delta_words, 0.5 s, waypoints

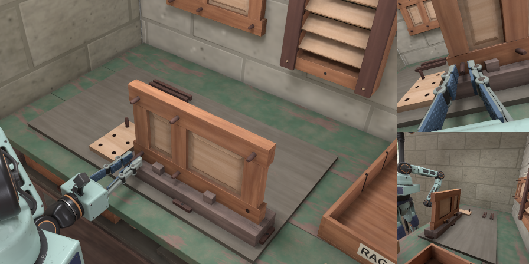R -159 796 871, 61 -1 80, 80 0 -61, 22. Base. Camera 878, 1 62 78, 100 -2 0

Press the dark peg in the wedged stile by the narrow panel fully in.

R left 26 up 8 near 17 tipnear 1 cw 6 tipleft 3 B500500500
